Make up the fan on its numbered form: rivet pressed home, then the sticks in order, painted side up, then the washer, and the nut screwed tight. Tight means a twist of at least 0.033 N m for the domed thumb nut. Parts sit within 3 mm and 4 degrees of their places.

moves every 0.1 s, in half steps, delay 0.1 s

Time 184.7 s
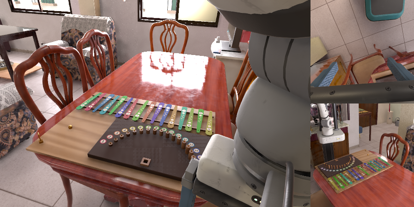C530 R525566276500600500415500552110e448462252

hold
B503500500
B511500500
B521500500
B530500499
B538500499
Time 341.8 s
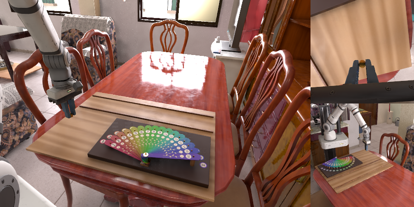C530 R422609403500600501454501411014e431482344

R599494439499454498500
R604498438499452498500
R605500437499452498500
R605500437500452500500
R605500437500450500500
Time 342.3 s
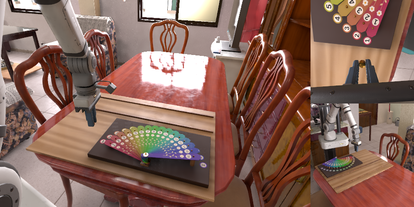C530 R449608387500600501495500400014e444474335

R605500437499450498500
R605500437499452498500
R605500437499452498500
R605500437500450497500
R602502440500452497500
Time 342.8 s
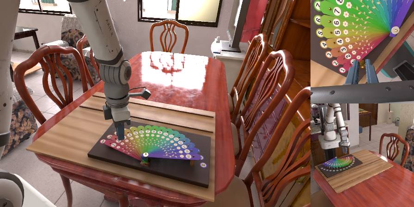C530 R477608369499600500540500408014e459470326

R590508446499458498500
R571512458499466498500
R545512474499480498500
R523508488500490500500
hold
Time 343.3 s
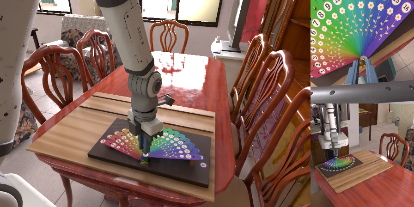C530 R496610358500600500565500424014e470471321

R503500500
hold
R500500500
hold
R499504498
R499508498
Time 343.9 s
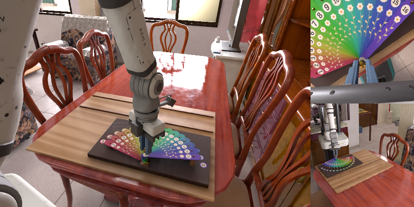C530 R496611358500600500566500425014e471471321

R499510498
R500510500
R500508500
R500506500
hold
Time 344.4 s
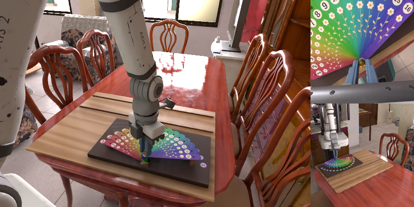C530 R496613358500600500566500425014e472472323

R500506500500508500500
R500506500500548500500
R500506500500594500500
R500506500500616500500
R500506500500620500500
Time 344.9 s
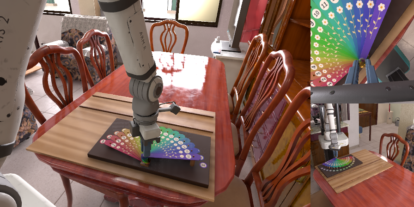C530 R496613358500600501515501401014e472472323

R500506500500622500500
R500506500498622501500
R500506500498622501500
R500506500500622500500
R500506500500622500500
